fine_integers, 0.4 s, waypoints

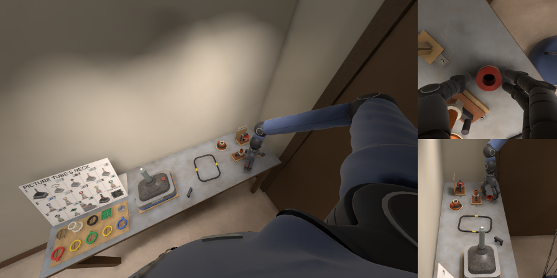R 607 -478 30, 0 0 -100, -81 58 0, 68, tips 0 -46 176, 15 44 178, -15 44 178. Base. Camera 132 -30 971, 64 -17 -75, -27 -96 0
60731,-47811,3020,14324,-27902,43,6772,0,-4594,17643,1517,4427,17807,-1517,4430,17822,0,0,0

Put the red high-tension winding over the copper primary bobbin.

60720,-47869,3053,14322,-27902,45,5406,0,-3787,17648,1517,3643,17812,-1517,3646,17827,-2,4,0
